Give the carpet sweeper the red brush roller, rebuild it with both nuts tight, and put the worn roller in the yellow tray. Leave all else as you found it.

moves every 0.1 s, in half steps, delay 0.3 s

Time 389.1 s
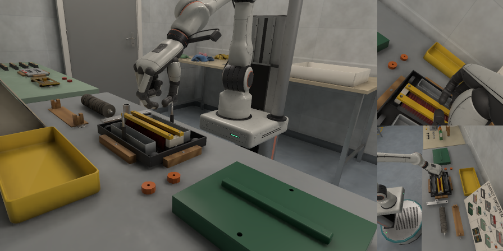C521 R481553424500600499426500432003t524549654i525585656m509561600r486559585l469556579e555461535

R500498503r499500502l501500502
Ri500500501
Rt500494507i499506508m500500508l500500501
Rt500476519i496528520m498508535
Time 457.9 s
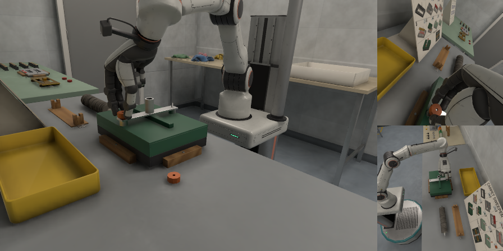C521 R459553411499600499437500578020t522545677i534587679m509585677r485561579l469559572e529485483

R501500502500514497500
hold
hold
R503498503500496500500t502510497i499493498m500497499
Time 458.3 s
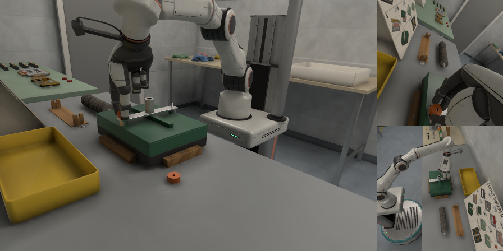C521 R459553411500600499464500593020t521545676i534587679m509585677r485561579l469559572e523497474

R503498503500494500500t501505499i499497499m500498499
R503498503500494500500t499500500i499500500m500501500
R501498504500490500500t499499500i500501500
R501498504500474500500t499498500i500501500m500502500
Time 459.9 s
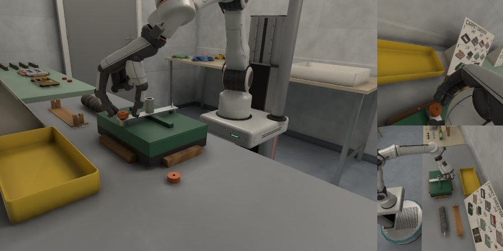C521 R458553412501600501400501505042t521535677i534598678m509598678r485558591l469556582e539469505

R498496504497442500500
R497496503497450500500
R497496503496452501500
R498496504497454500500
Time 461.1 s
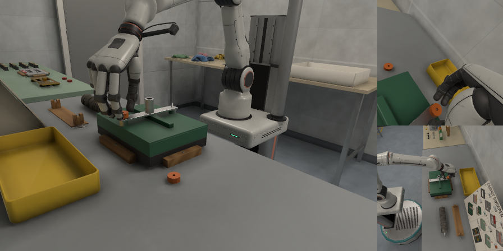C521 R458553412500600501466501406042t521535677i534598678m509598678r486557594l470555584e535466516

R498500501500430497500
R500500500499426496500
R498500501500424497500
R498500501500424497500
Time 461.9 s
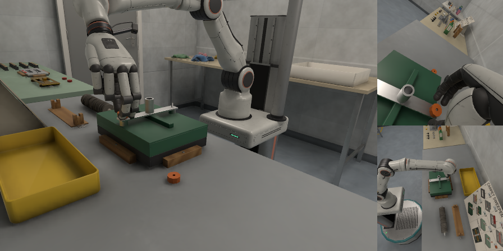C521 R458552411499600499562499422042t521535677i534598678m509598678r486557594l470555584e512482501

R501502502503456497500
R503502500503476497500
hold
hold
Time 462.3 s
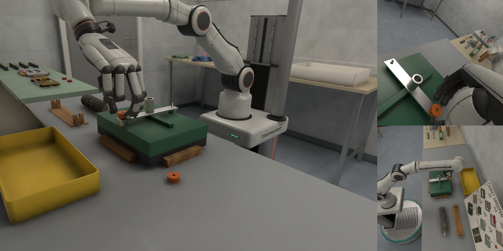C521 R457552411500600499589499454042t521535677i534598678m509598678r486557594l470555584e503496491

hold
hold
Rt500502500i500499500m500499500
Rt500506500i500496500m500495500
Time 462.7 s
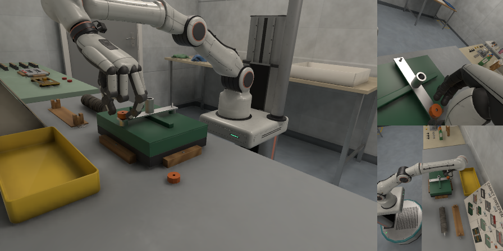C521 R458553411501600500593499463042t521535677i534598678m509598678r486557594l470555584e500503487

Ri500496500
Rt500505500i500495500m500495500
Rt500505500i500495500m500495500
Rt500504500i500495500m500495500
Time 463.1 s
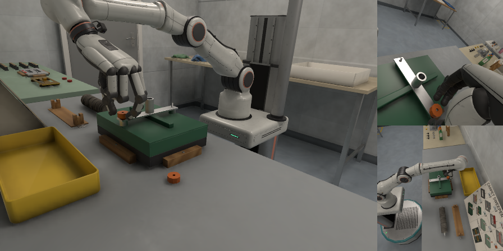C521 R458553411501600500593499463038t521537677i534597678m509596678r486557594l470555584e500503487

Rt500504500i500495500m500495500
Rt500499500i500495500m500495500
Rt500499500i499500500m500495500
Rt500504499i499499499m500499499
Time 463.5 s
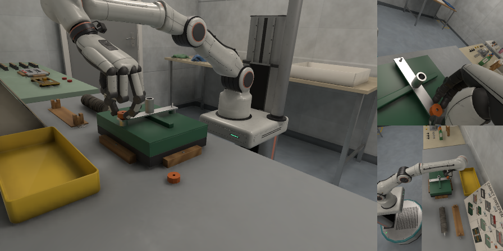C521 R458553411501600500593499463024t522543677i534589678m509588678r486557594l470555584e500503487

R500498503t501510498i499497499m500499499r500501498l500500499
Rt501511497i500496499m500498498r500500496l501501496
Rr500500496
R501498504500516500500i500495499m500496498r500500496l501501496
R501498504498538501500i499495499r500500496l501501497
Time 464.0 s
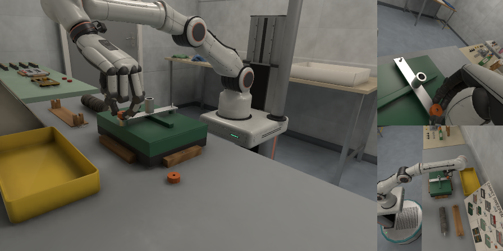C521 R458553411501600500593499463022t521544677i533588678m509586678r486557594l470555584e500503487

R501496504498550501500t501510498i499495499r500501496l501501497
R501496504498552501500t502511497i499494498m500495498r500501496l500501497
R501498504498560501500t503513497m500494498r500501496l500501497
R501498504497570503500r500501496l500501497
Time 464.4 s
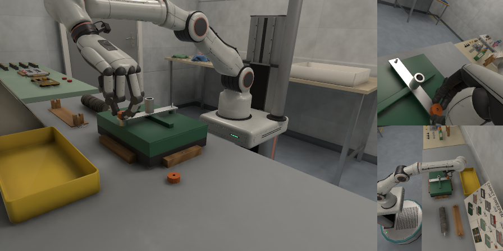C521 R458553411501600501585499447020t520545676i534588678m509586678r486557587l470557578e504493493

R501496504497576503500r500501496l500501497
R501496504497578503500r500501497
R502498506497578503500r499502498l500501498
R502498506498574504500
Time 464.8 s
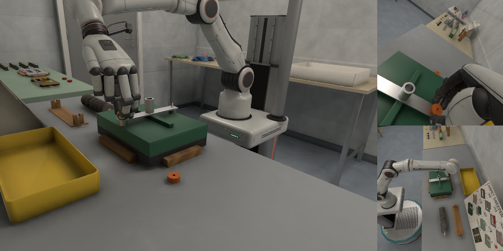C521 R458553411502600501557500418020t520545676i534587678m509586678r486558583l470558575e512482501

R504498505498566504500
R504498505498558504500
R504498505500554503500
R503498503500552503500
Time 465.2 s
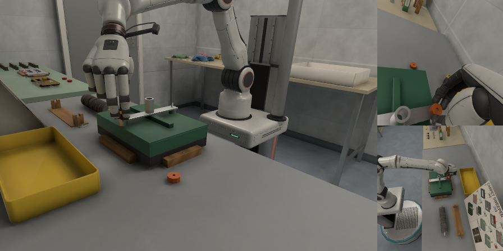C521 R458553411503600500501500400020t521546676i534588678m509586678r486560580l469560572e527470512

R503498503500550503500
R503498503501546502500
R503498503503546503500
R503498503503546503500
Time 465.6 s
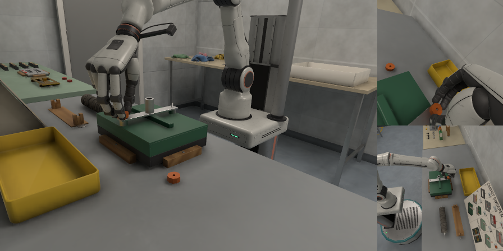C521 R458553411502600499460500408020t521546676i534588678m509586678r485560580l469560572e536466517

R503498503501548502500
R503498503501548502500
R503498503501548502500
R503500503501550502500
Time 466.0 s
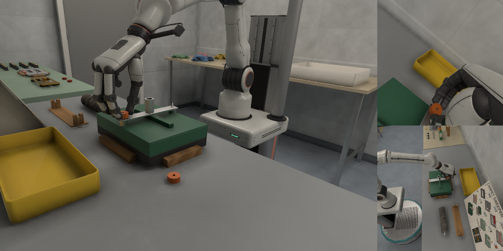C521 R458553412502600499430501428020t522546676i534589678m509586678r485560580l469560572e540465518

R503498503504562502500
R503498503504578502500
R501498502503586500500t502511497i498492498r500501499
R501498502503588500500
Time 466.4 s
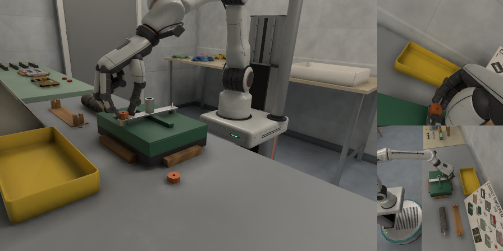C521 R458553412502600498409501459020t522546676i534589678m509586678r485560580l469560572e541465515

R501498502503586500500
R501498502504582499500
R501498502504576499500
R500498500503570497500
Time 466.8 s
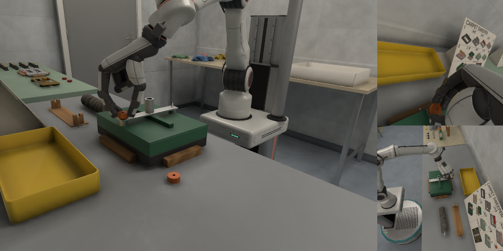C521 R458553412501600498402501520020t523546677i534588678m509585678r486561579l469560572e538470502

R500498503502558499500
R500498503502550499500
R500498503502546499500t500512497
R500498503502546499500
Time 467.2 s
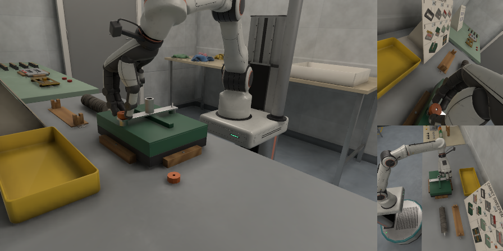C521 R459553411500600499430501571020t523545677i534588678m509585678r486561579l469560572e531483485

R500498503502532499500
R500500503500514497500
hold
Rt501510498i499495499m499497499
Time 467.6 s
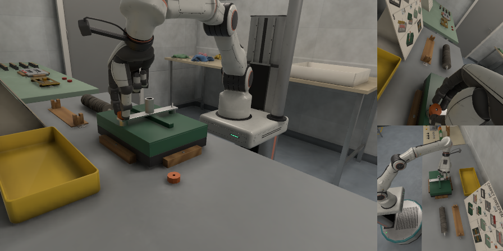C521 R459553411499600499460500592020t522545677i534588678m509585677r486561579l469560572e524495476

Rt501509498
R501498504500498500500t500504499i500498499m500499499
R501500504500494500500t500500499i500500499m501500500
R501500502500494500500t500499500i500501500m501501500
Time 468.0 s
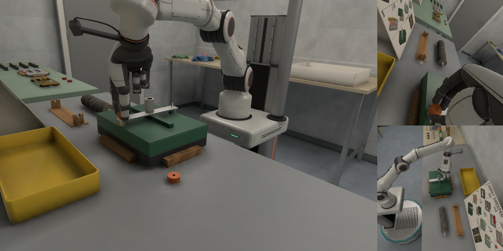C521 R459553411500600499466501594020t522545677i534588678m509585678r486561579l469560572e522498474

R501498502500494500500t500499500i500502500m500502500
R501496504500478500500t500498500i500502500m500503500
R499496506500460500500t500496500i500504500m500504500
R501494504498450501500t500492500i500509500m500510500r500498506l501498505
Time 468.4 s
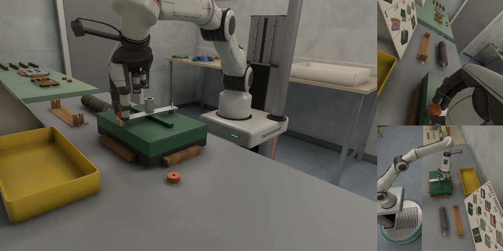C521 R459553411500600500463501593022t522543677i534589678m509586678r486561579l469560572e523497474

R501496502498448501500i500507500m500509500r500498505l500498504
R503494503498442501500r500498509l501497507
R501494504498430501500l500499503
R499494506496422501500m500501500r500500505l502497505
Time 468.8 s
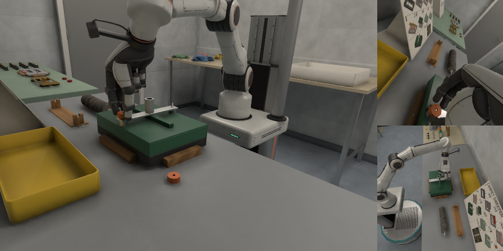C521 R459553411501600500440500580033t521539677i534594678m509592677r486560581l469559573e528488481

R499496506496420501500r500500503l501498504
R501496504497416503500r500500503
R500494503497414503500l500500502
R500494503496422501500r500499502l500501502
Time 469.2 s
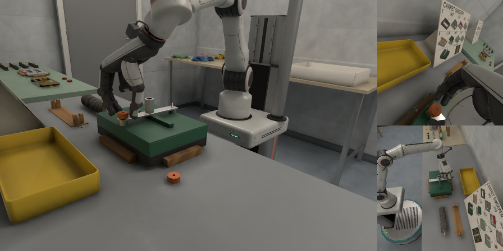C521 R458553411501600501409501541042t521535677i534598678m509598678r486558590l469556580e535475495

R498494504496434501500
R499496506497438500500
R499496506497440500500
R498496504496446501500
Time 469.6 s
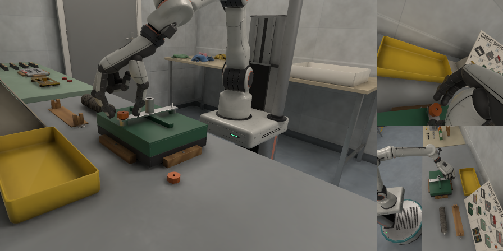C521 R458553412501600501402501480042t521535677i534598678m509598678r486558593l469555584e540467510

R497496503496452501500
R498496501497454500500
R498496501496454498500
R497498503496454498500
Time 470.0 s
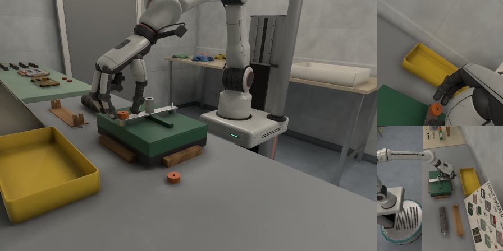C521 R458553412501600501421501439042t521535677i534598678m509598678r486557594l469555585e541465517

R498498504499454498500
R500498503499452498500
R498496501497452500500
R498496501497452500500
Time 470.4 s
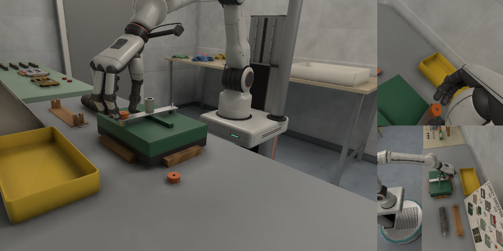C521 R458553412500600500447501415042t521535677i534598678m509598678r486557594l469555585e538465518

R500498500497446497500
R498500501499436496500
R498500501500430497500
R500498500499428498500
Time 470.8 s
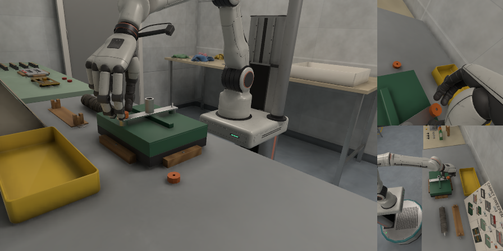C521 R458552411499600500486500401042t521535677i534598678m509598678r486557594l469555585e530468514

R500498500500424497500
R498500501500422497500
R500502500502428496500
R500502500503438497500
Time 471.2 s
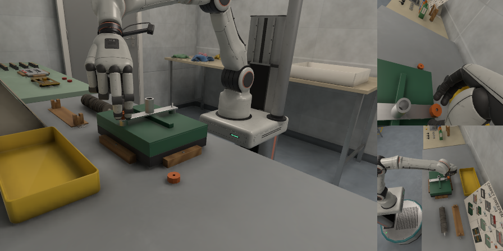C521 R458552411499600499532499405042t521535677i534598678m509598678r486557594l469555585e521474508

R502502499503448497500
R503500500503452497500
R501500502503454497500
R501502502503470497500
